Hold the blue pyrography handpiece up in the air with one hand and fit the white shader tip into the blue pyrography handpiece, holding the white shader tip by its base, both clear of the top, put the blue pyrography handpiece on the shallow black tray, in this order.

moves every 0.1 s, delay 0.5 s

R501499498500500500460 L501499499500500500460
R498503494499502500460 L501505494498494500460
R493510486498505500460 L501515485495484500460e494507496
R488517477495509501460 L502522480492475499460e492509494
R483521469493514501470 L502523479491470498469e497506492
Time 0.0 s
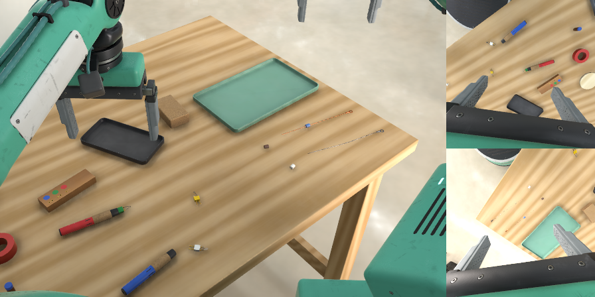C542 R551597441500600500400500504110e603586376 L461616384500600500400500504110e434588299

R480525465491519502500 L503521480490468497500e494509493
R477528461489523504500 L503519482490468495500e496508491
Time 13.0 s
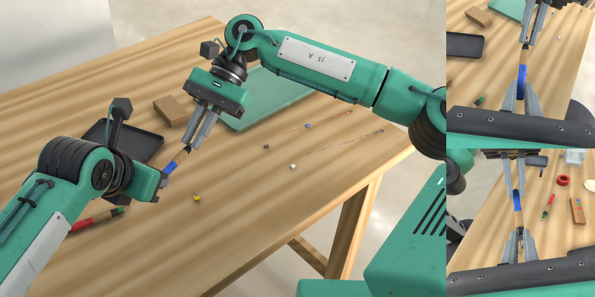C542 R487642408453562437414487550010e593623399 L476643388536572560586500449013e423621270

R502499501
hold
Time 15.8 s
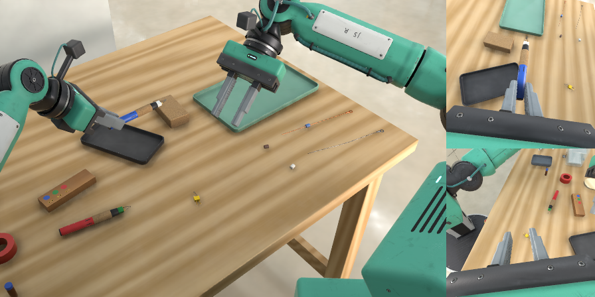C542 R502631414454564438414487549030e606616400 L451645428557571541558500419013e406632317

L486502519501526500500
L485508520500527500500
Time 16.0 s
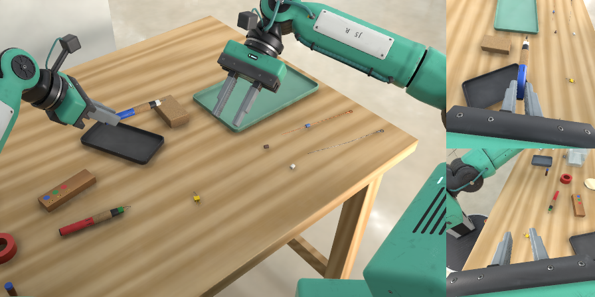C542 R502631414454564438414487549030e606616400 L448645431563571533546500411013e408628323

L485518520500529500500
L487528516500527499500
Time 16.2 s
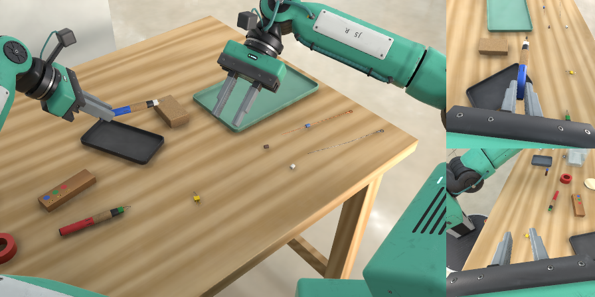C542 R502632414454564438414487549030e606616400 L446645435567571522532500405013e411622331

L492537509500521500500
L496537502500513500500
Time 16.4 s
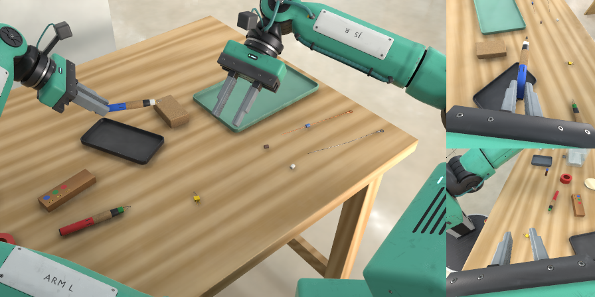C542 R502631414454564438414487549030e606616400 L441645441571570505507500400013e415617343

L499527499
L500516498500501501500
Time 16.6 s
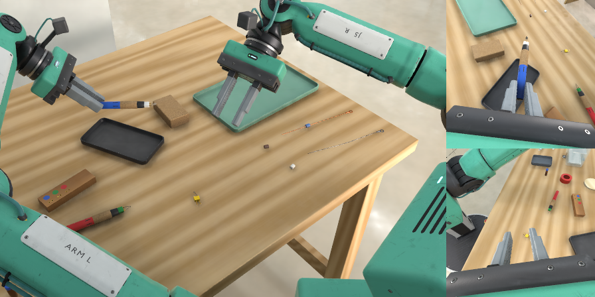C542 R502632414454564438414487549030e606616400 L439649444571570494491500400013e422617357

L501506498
L501501499
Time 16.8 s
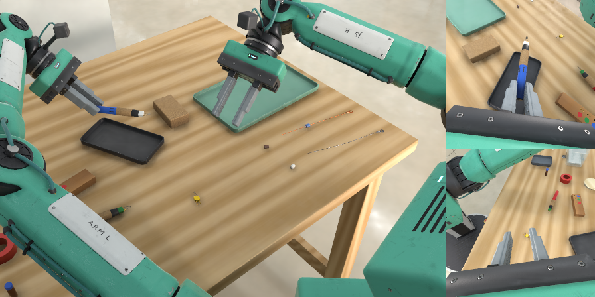C542 R502632414454564438414487549030e606616400 L436659447569569480472500404013e426620367

L501499499
hold
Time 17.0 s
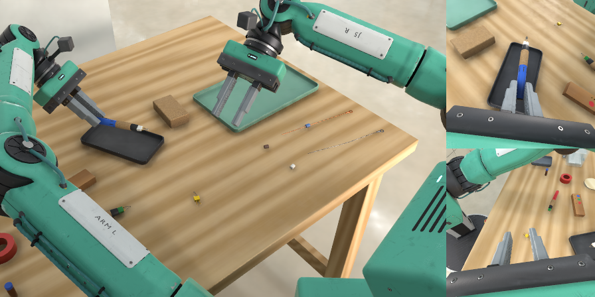C542 R502632414454564438414487549030e606615400 L436664447569569479470501405013e426623369

hold
hold
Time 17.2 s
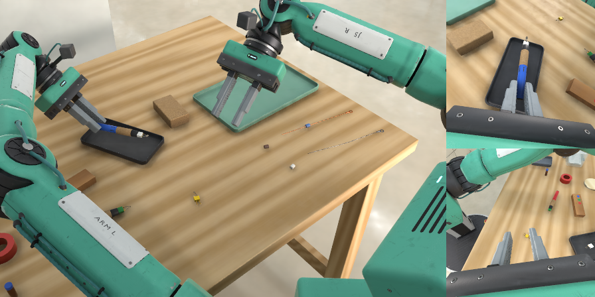C542 R502631414454564438414487549030e606615400 L436666447569569479470500405013e426623369

hold
hold
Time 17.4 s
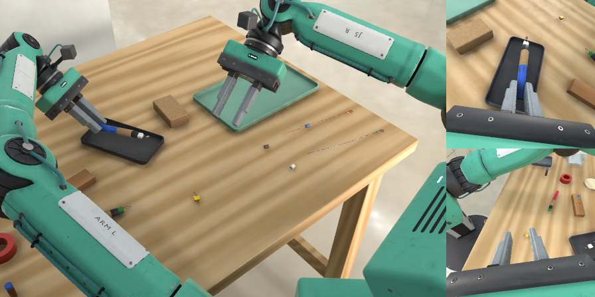C542 R502631414454564438414487549030e606616400 L436666447569570479470500405013e426623369

L501498498
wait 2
L501504500
L502509502
L502511503
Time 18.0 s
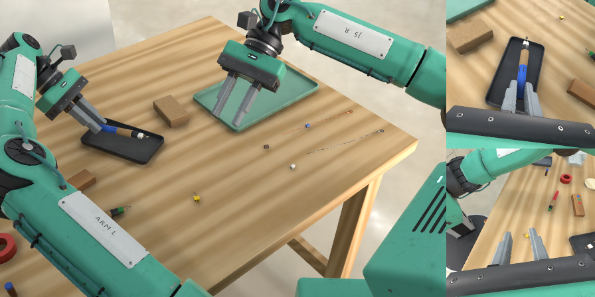C542 R502632414454564438414487549030e606616400 L436666447569570479470500405013e425623369

L501510502
L501507500
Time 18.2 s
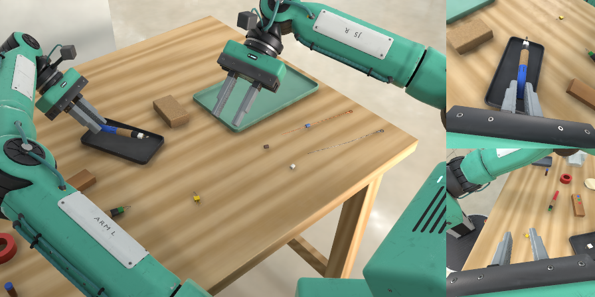C542 R502631414454564438414487549030e606616400 L436666447569570479470500405013e425623369

L501505499
hold
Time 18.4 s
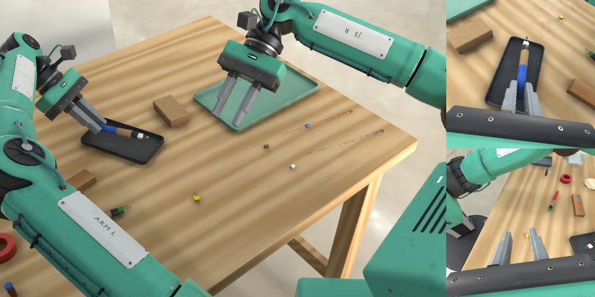C542 R502631414454564438414487549030e606616400 L436667447569570479470500405013e425624370

hold
hold
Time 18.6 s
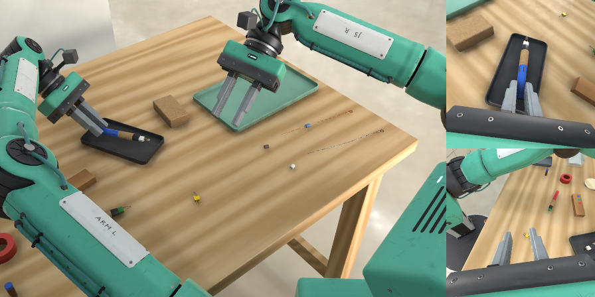C542 R502632414454564438414487549030e606616400 L436670448569569479470500405013e426625371

L501499499500500500514
hold
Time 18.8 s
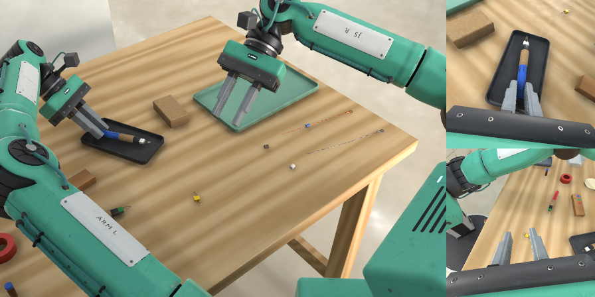C542 R502632414454564438414487549030e606616400 L436671448569569479470500405013e425625371

hold
hold
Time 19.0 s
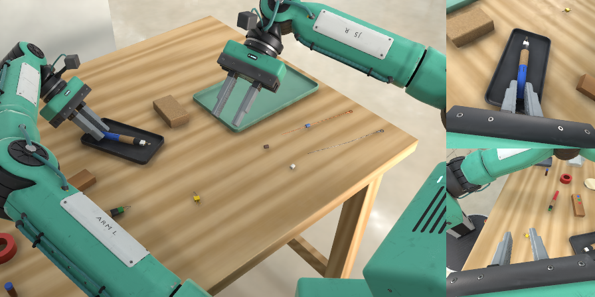C542 R502631414454564438414487549030e606616400 L436672449569570479470500405013e425626371

L501493498
L501483498
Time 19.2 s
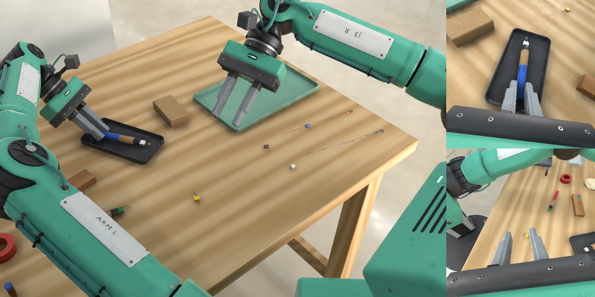C542 R502631414454564438414487549030e606616400 L436672449569570479470500405020e425626371

L502473499
L502466499
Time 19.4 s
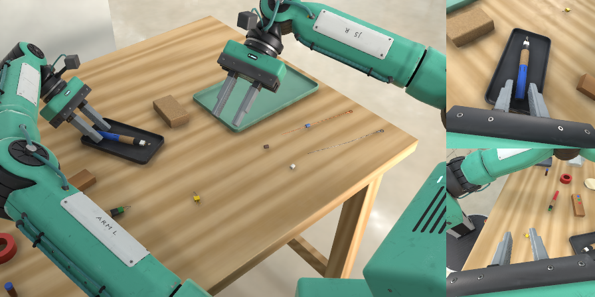C542 R502631414454564438414487549030e606616400 L436672449569569479470500405027e426626371

L501466499
L501472499
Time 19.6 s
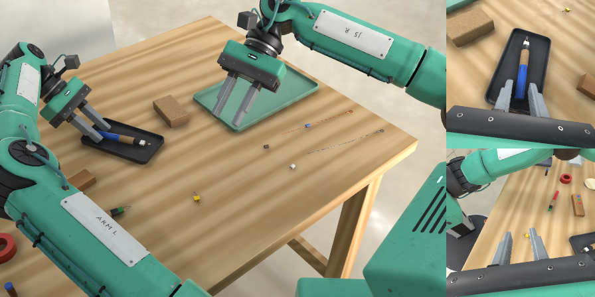C542 R502632414454564438414487549030e606616400 L436671448569569479470500405027e426625371

L501483499
L502492499
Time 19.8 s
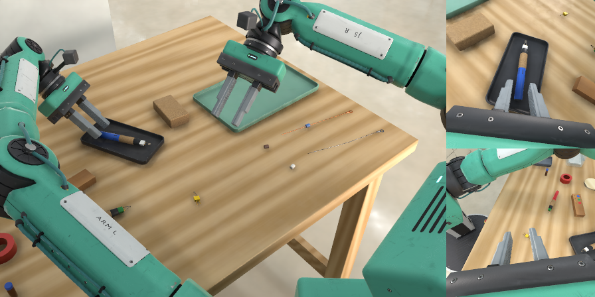C542 R502632414454564438414487549030e606616400 L436666448569569479470500405027e426624371

L501497498
hold
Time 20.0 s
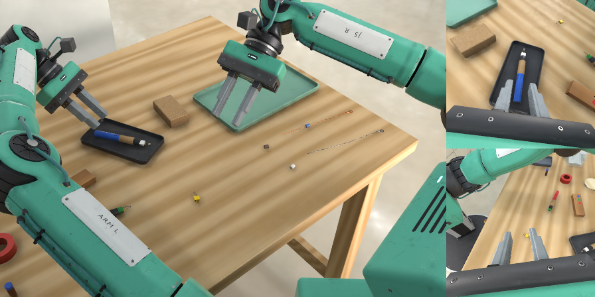C542 R502631414454564438414487549030e606616400 L436659449569570479470500405027e428621371

hold
hold
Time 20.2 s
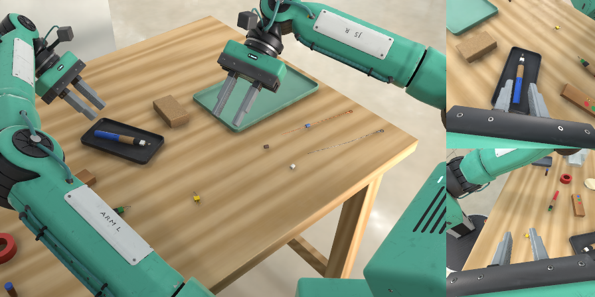C542 R502631414454564438414487549030e606616400 L436655449569570479470500405027e429620372

hold
hold
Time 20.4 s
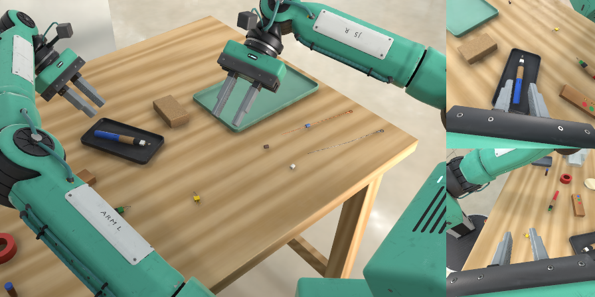C542 R502632414454564438414487549030e606616400 L436654449569569479470500405027e429620371

hold
hold
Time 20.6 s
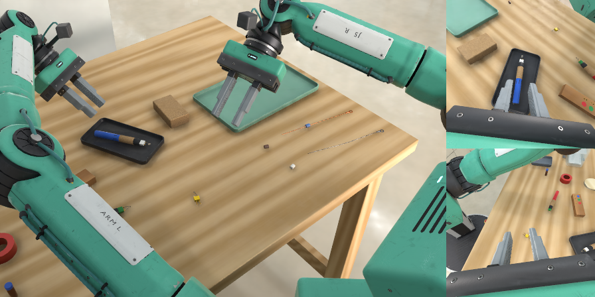C542 R502632414454564438414487549030e606616400 L436654448569569479470500405027e429620371

hold
hold
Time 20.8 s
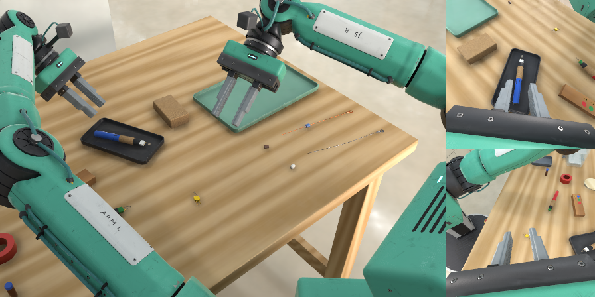C542 R502632414454564438414487549030e606616400 L436654448569569479470500405027e429620371

hold
hold
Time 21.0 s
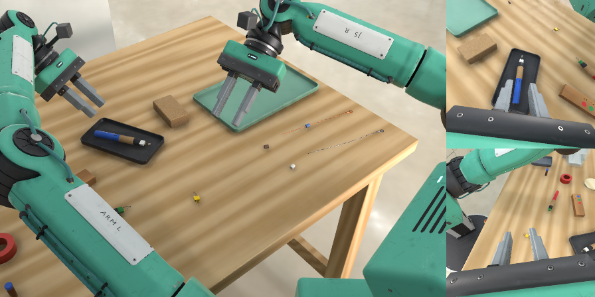C542 R502632414454564438414487549030e606616400 L436654448569569479470500405027e429620371

hold
hold
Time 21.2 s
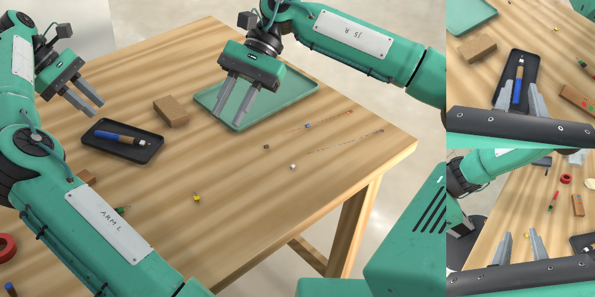C542 R502631414454564438414487549030e606616400 L436654448569569479470500405027e429620371

done
